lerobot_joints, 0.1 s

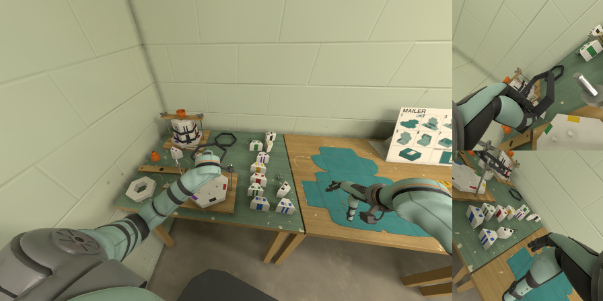R joints 39 55 -33 118 78 -85 50, 471 -184 203, 0 0 -100, 87 50 0, 81, tips 13 -10 103, 18 89 104, 3 90 105. L joints 20 29 -18 119 24 -118 97, 491 295 175, 26 18 -95, -77 -56 -31, 1, tips 12 -32 104, 18 -45 106, 3 -46 105. Torso joints 302. Base. Head 24 38. Camera 107 34 659, 67 32 -67, 40 -92 -3
{"right_j1.pos": 39.3, "right_j2.pos": 55.2, "right_j3.pos": -33.2, "right_j4.pos": 117.6, "right_j5.pos": 77.6, "right_j6.pos": -85.1, "right_j7.pos": 50.4, "right_grip.pos": 100, "right_thumb_x.pos": 12.7, "right_thumb_y.pos": -10.4, "right_thumb_z.pos": 103.3, "right_index_x.pos": 17.8, "right_index_y.pos": 89.0, "right_index_z.pos": 104.3, "right_middle_x.pos": 3.4, "right_middle_y.pos": 89.7, "right_middle_z.pos": 105.3, "left_j1.pos": 20.3, "left_j2.pos": 28.9, "left_j3.pos": -18.2, "left_j4.pos": 118.6, "left_j5.pos": 24.4, "left_j6.pos": -117.5, "left_j7.pos": 97.5, "left_grip.pos": 1, "left_thumb_x.pos": 12.4, "left_thumb_y.pos": -32.2, "left_thumb_z.pos": 104.0, "left_index_x.pos": 17.6, "left_index_y.pos": -44.7, "left_index_z.pos": 105.6, "left_middle_x.pos": 3.1, "left_middle_y.pos": -46.2, "left_middle_z.pos": 105.0, "t1.pos": 302.5, "forward.pos": 0.0, "left.pos": 0.0, "turn_left.pos": 0.0, "pan.pos": 23.7, "tilt.pos": 38.4}

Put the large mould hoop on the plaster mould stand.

{"right_j1.pos": 39.3, "right_j2.pos": 55.2, "right_j3.pos": -33.2, "right_j4.pos": 117.6, "right_j5.pos": 77.5, "right_j6.pos": -85.1, "right_j7.pos": 50.4, "right_grip.pos": 100, "right_thumb_x.pos": 12.6, "right_thumb_y.pos": -10.3, "right_thumb_z.pos": 103.3, "right_index_x.pos": 17.8, "right_index_y.pos": 89.0, "right_index_z.pos": 104.3, "right_middle_x.pos": 3.4, "right_middle_y.pos": 89.6, "right_middle_z.pos": 105.3, "left_j1.pos": 13.4, "left_j2.pos": 22.0, "left_j3.pos": -22.3, "left_j4.pos": 122.9, "left_j5.pos": 16.1, "left_j6.pos": -124.1, "left_j7.pos": 103.1, "left_grip.pos": 0, "left_thumb_x.pos": 14.3, "left_thumb_y.pos": -45.6, "left_thumb_z.pos": 99.1, "left_index_x.pos": 17.0, "left_index_y.pos": -34.8, "left_index_z.pos": 100.9, "left_middle_x.pos": 3.5, "left_middle_y.pos": -41.7, "left_middle_z.pos": 102.9, "t1.pos": 302.5, "forward.pos": 0.0, "left.pos": 0.0, "turn_left.pos": 0.0, "pan.pos": 23.7, "tilt.pos": 38.4}
